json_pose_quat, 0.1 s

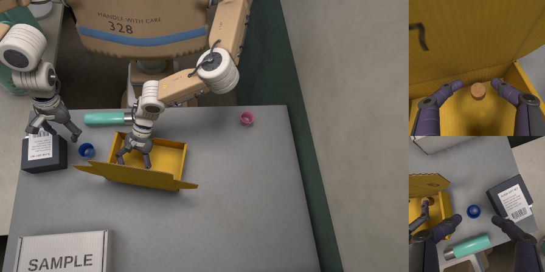R 393 -249 207, 24 -10 -97, -39 -92 0, 49, tips 0 -33 146, 0 33 147. L 487 -71 82, 67 -32 -67, -42 -91 0, 46, tips 0 32 146, 0 -31 147. Base. Camera 690 76 960, -34 12 -93, 8 99 10
{"right": {"position": [0.393, -0.249, 0.207], "rotation": [0.024, 0.971, -0.198, 0.128], "gripper": 0.049, "thumb": [0.000, -0.033, 0.146], "index": [0.000, 0.033, 0.147]}, "left": {"position": [0.487, -0.071, 0.082], "rotation": [0.089, 0.892, -0.199, 0.397], "gripper": 0.046, "thumb": [0.000, 0.032, 0.146], "index": [0.000, -0.031, 0.147]}, "base": [0.000, 0.000, 0.000]}

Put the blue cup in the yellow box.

{"right": {"position": [0.393, -0.249, 0.218], "rotation": [0.025, 0.972, -0.198, 0.128], "gripper": 0.050}, "left": {"position": [0.486, -0.072, 0.093], "thumb": [0.000, 0.033, 0.146]}}
